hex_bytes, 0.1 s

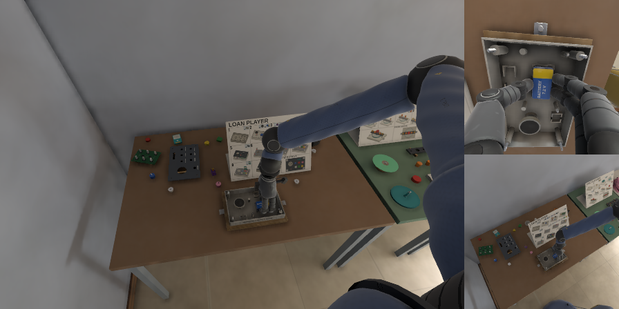R 138 882 511, 0 100 -4, 16 -4 -99, 32, tips 0 -27 176, 15 28 178, -15 28 178. Base. Camera 923, 0 74 67, 100 0 0

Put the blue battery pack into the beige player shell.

7FD805810800800800E26800800800800800800800800800800800800
